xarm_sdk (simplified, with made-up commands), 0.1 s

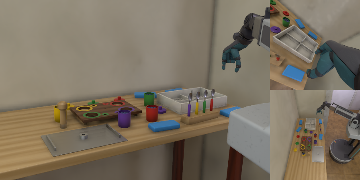R 664 -169 210, -6 -1 -100, 99 15 -6, 39, tips 15 8 122, 15 88 122, 6 36 86, -9 32 78, -18 32 70. Base. Camera -489 663 464, 92 -30 -26, -31 -95 2
arm.set_servo_cartesian([663.8, -168.5, 209.8, -176.4, 0.0, 98.9])
arm.set_gripper_position(357)
arm.move_thumb(15.2, 7.8, 122.2)
arm.move_index(15.4, 87.6, 122.5)
arm.move_middle(6.2, 36.1, 86.1)
arm.move_ring(-8.9, 31.6, 77.9)
arm.move_little(-18.1, 31.9, 70.0)
base.move(0.0, 0.0, 0.0)

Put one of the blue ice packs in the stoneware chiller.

arm.set_servo_cartesian([651.2, -171.9, 162.3, -175.8, 0.1, 100.4])
arm.set_gripper_position(395)
arm.move_thumb(15.2, 5.3, 122.1)
arm.move_index(15.5, 89.5, 122.3)
arm.move_middle(6.7, 36.8, 86.5)
arm.move_ring(-9.0, 31.1, 76.7)
arm.move_little(-17.9, 32.4, 70.3)
